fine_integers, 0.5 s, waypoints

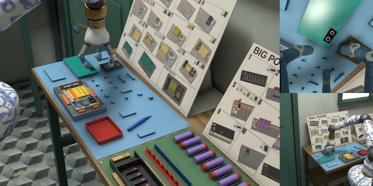R 537 -24 47, -1 1 -100, 98 -21 -2, 62, tips 0 -38 141, 34 20 141, -34 20 141. Base. Camera -206 -1054 717, 57 62 -53, 73 -68 0
53724,-2372,4690,-24340,-19627,92,6151,0,-3772,14130,3403,1995,14141,-3378,1970,14138,0,0,0

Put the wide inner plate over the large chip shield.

60334,-685,3079,-24684,-19405,-3,6312,0,-3996,14123,3416,2012,14152,-3402,1996,14148,-1,-4,0
